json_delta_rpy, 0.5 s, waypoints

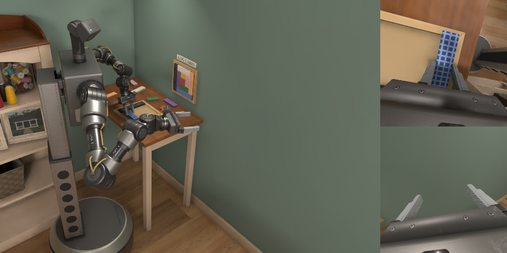R 469 -484 423, 100 -5 -7, -5 -100 -3, 110. L 352 273 53, 11 -30 -95, -94 -34 0, 38. Base. Camera -68 -1647 1224, 35 76 -54, 93 -37 7

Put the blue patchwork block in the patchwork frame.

{"right": {"position": {"x": 0.0, "y": 0.1, "z": 0.0}}, "left": {"position": {"x": 0.7, "y": 3.4, "z": -11.0}, "rotation": {"roll": 0.5, "pitch": 0.5, "yaw": 0.0}, "grip": 0.23}}
